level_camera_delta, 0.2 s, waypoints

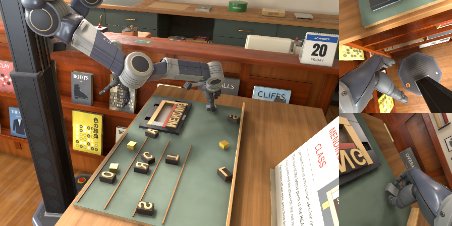R 198 614 1112, 25 97 5, -10 -3 99, 20, tips 16 22 124, 15 71 125, 6 43 74, -10 40 66, -21 39 60. L -248 655 1225, -53 82 -19, -84 -54 2, 96, tips 15 12 123, 21 -106 124, 4 -106 125, -13 -107 122, -28 -104 102. Base. Camera 645, 1 51 86, 100 -3 0

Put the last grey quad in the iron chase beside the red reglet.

R500500500500500500499t500501500i500499500m500500500r500500500l499500500 L500500500 B500500500
